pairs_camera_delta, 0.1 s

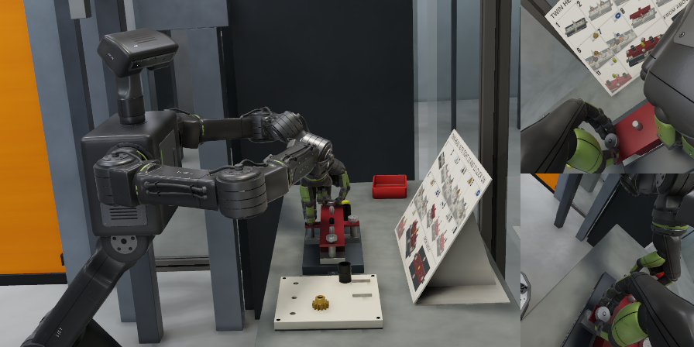R 123 106 1796, 7 96 28, 3 -29 96, 18, tips 16 30 124, 24 63 126, 6 62 125, -10 43 56, -22 42 50. L 184 68 1908, 7 96 28, -99 4 10, 18, tips 15 -30 124, 24 -63 125, 6 -62 126, -10 -43 56, -22 -42 51. Base. Camera 703, -7 -96 -28

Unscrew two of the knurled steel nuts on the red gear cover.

R: position x=+0 y=+0 z=+0 rotation rx=+1.0 ry=+13.7 rz=+4.1 grip=+6 thumb thumb_x=+0 thumb_y=-3 thumb_z=+0 index index_x=-1 index_y=+4 index_z=+0 middle middle_x=+0 middle_y=+4 middle_z=+0 ring ring_x=+0 ring_y=-1 ring_z=+0 little little_x=+0 little_y=+0 little_z=+0 | L: position x=+1 y=-1 z=+0 rotation rx=+1.2 ry=+13.8 rz=+4.3 grip=+5 thumb thumb_x=+0 thumb_y=+2 thumb_z=+0 index index_x=-1 index_y=-4 index_z=+0 middle middle_x=+0 middle_y=-3 middle_z=+0 ring ring_x=+0 ring_y=+0 ring_z=+0 little little_x=+1 little_y=+1 little_z=+0 | base forward=+0 left=+0 turn_left=+0.0
